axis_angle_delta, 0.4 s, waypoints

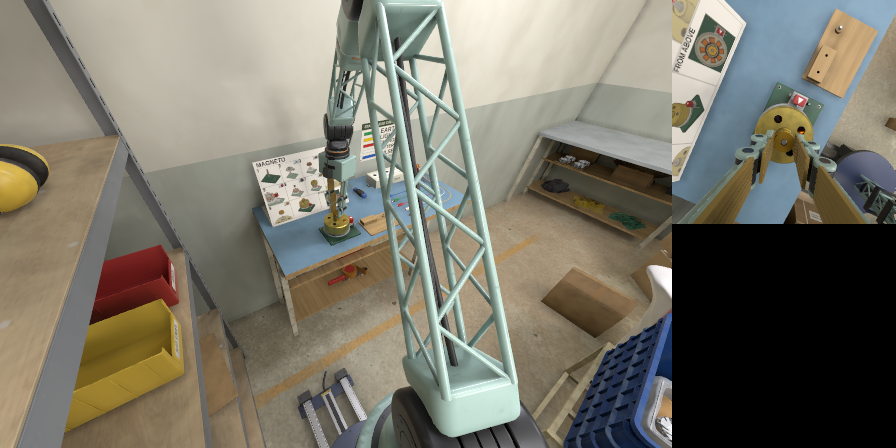R 779 -239 137, -1 1 -100, -95 -31 0, 32. Base. Camera 54 168 745, 67 -37 -64, -49 -87 0

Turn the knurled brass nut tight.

position: 0.0 0.0 0.0; rotation: -0.01 0.01 -1.00 37.6; gripper: 0.1
base: 0.0 0.0 0.0
